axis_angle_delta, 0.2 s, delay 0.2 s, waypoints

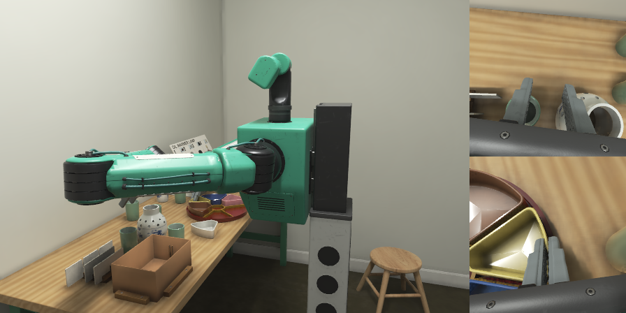R 516 -312 39, 14 59 -80, 97 -23 0, 4. L 553 143 171, 64 -10 -77, -15 -99 1, 36. Base. Camera -166 1120 559, 31 -93 -20, -95 -32 -1

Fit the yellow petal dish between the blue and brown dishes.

right position: 0.0 0.0 0.0; rotation: 0.07 -0.14 -0.99 0.6; gripper: 2.2
left position: 0.0 0.1 0.0; rotation: -0.40 -0.92 0.04 0.2
base: 0.0 0.0 0.0
